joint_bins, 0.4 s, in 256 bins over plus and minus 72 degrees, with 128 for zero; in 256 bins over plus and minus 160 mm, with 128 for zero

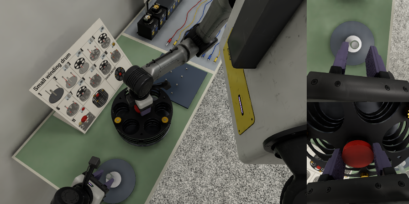R joints 1 22 -40 120 18 -105 16, 300 -130 172, 0 0 -100, -51 86 0, 54. L joints 27 32 -49 89 76 -84 91, 413 145 166, -33 -47 -82, -82 57 0, 36. Torso joints 562. Base. Camera 243 225 880, 1 -46 -89, -100 -1 -1

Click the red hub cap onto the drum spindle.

128 128 128 128 128 128 128 217 128 128 128 128 128 128 128 96 128 128 128 128
